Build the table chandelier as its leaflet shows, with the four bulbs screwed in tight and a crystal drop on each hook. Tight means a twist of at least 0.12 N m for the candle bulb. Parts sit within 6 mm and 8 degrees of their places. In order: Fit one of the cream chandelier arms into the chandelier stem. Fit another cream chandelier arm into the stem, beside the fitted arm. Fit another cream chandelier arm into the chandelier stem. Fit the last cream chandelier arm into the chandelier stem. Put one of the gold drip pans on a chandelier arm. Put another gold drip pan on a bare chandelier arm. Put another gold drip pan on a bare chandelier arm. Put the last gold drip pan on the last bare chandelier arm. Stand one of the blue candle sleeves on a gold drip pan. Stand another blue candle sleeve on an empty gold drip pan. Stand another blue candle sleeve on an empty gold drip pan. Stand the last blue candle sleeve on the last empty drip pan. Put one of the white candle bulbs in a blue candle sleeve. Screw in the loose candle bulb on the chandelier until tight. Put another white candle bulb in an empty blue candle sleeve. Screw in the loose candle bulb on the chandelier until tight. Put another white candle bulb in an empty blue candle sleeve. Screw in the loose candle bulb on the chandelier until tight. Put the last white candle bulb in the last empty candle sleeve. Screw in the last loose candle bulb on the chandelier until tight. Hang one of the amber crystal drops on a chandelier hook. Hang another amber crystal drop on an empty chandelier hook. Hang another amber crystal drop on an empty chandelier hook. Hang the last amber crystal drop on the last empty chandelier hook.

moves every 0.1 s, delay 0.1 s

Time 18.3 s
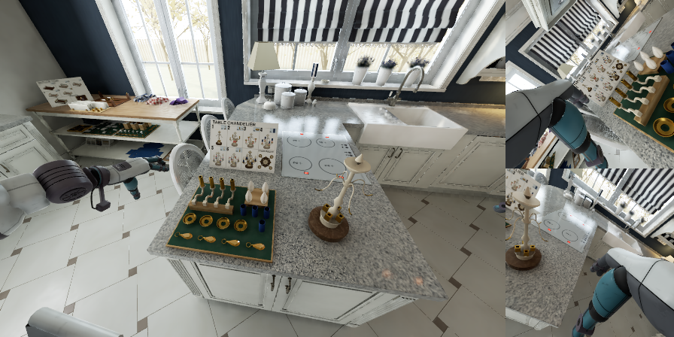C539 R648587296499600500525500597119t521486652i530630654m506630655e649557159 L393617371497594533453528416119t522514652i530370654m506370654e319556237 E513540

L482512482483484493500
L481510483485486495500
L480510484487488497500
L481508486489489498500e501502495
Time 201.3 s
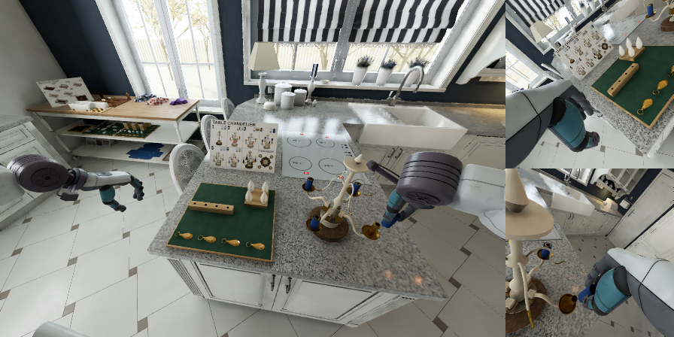C539 R602613328500600500590500543018t521539653i530578654m506578654e658543234 L379625358500600500452500412040t522472653i530411655m506412655e318550234 E513540

hold
hold
R495504503
R491508506501500499500
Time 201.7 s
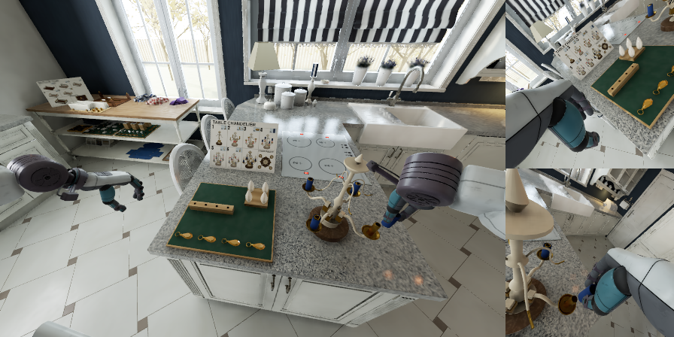C539 R601614329500600500590500543018t521539653i530578654m506578654e658544235 L379625358500600500452500412040t522472653i530411655m506412655e318550235 E513540

R491510507
R494509506
R497508503
R499507501
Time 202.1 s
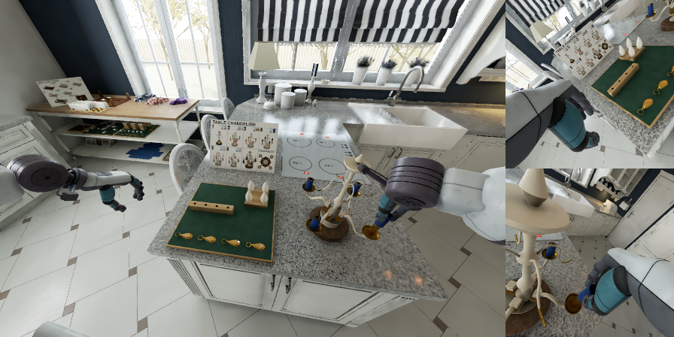C539 R599617330501600501590499543018t521539653i530578654m506578654e657545240 L379625358500600500452500412040t522472653i530411655m506412655e318550234 E513540

R500507499
R500507500
R500505500
hold
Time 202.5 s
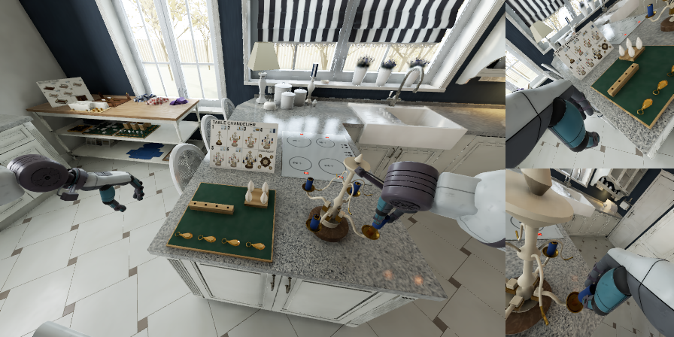C539 R599620330501600501590499543018t521539653i530578654m506578654e657546240 L379625358500600500452500412040t522472653i530411655m506412655e318550234 E513540

hold
hold
R500509500
R500519501e500504503
R500525501e499505505
